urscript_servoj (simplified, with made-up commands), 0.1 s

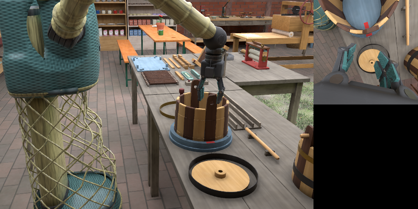R joints 149 52 6 105 -61 -56 -42, 663 -529 268, 0 1 -100, 87 -50 -1, 62. Torso joints 724. Base. Camera 329 -1619 666, 10 93 -36, 99 -11 1
servoj([2.6069, 0.9098, 0.1085, 1.8275, -1.0595, -0.9858, -0.7340])
rq_move(113)
set_torso([0.724])
set_base([0.000, 0.000, 0.0000])

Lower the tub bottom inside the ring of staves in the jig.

servoj([2.5627, 0.9851, 0.1052, 1.7588, -1.1212, -0.9865, -0.9706])
set_base([0.000, 0.000, -0.0005])
